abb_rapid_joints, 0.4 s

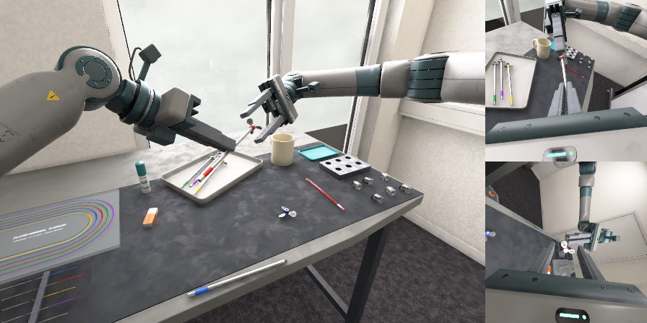R joints 79 41 -86 64 -17 89 19, 633 -163 220, -39 90 -20, 33 34 88, 58. L joints 69 29 -62 103 -83 60 4, 596 -66 210, 0 -81 -58, -87 -28 40, 7. Torso joints 688. Camera 197 164 409, 74 -49 -46, -57 -82 -3
T_ROB_R: MoveAbsJ [79.1,41.2,-86.4,64.5,-17.4,88.5,18.9], vmax, fine, tool0;
T_ROB_R: g_MoveTo 57.6;
T_ROB_L: MoveAbsJ [69.0,29.5,-62.3,103.3,-82.9,60.0,3.7], vmax, fine, tool0;
T_ROB_L: g_MoveTo 6.8;
Set_torso [688.3];

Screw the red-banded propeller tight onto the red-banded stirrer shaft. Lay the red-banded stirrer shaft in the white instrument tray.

T_ROB_R: MoveAbsJ [72.5,40.8,-72.9,65.1,-25.7,89.8,-38.2], vmax, fine, tool0;
T_ROB_L: MoveAbsJ [69.1,29.5,-62.2,103.3,-82.8,60.0,3.8], vmax, fine, tool0;
T_ROB_L: g_MoveTo 0.0;
Set_torso [687.4];
